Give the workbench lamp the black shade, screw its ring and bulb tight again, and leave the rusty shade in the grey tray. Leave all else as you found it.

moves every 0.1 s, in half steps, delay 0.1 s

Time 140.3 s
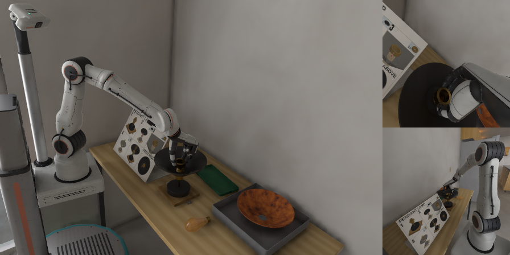C525 R496678537500600500566500575049t522531676i534601678m509601678r486560579l469559573e385575530

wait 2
R500500500
R502502500
R504504500
R502506498
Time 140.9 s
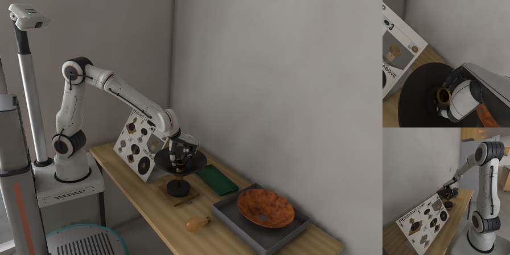C525 R496679537500600500566500575049t522531676i534601678m509601678r486560579l469559573e386575530

R500506498
R498506500
R498506500t503525495i498487498m500487496r499501500
R498504500
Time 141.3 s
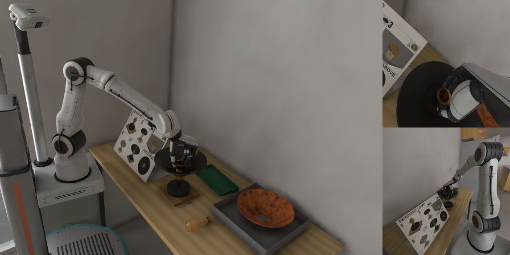C525 R497680537500600500566500575049t522531676i534601678m509601678r486560579l469559573e386576530

R500502500
hold
hold
hold
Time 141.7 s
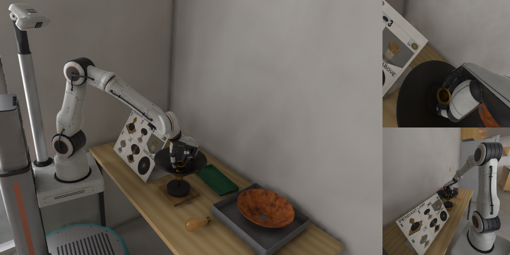C525 R497681537500600500566500575049t522531677i534600678m510601678r485561580l469559573e387576530

R498502500
R498508500
R498510500
R498510500
R498510500
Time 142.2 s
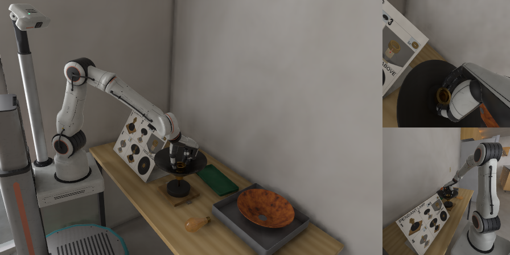C525 R497683537500600500566500575049t522531677i534600678m510601678r485561580l469559573e388576530

R498510500
hold
hold
R498504500500520500500
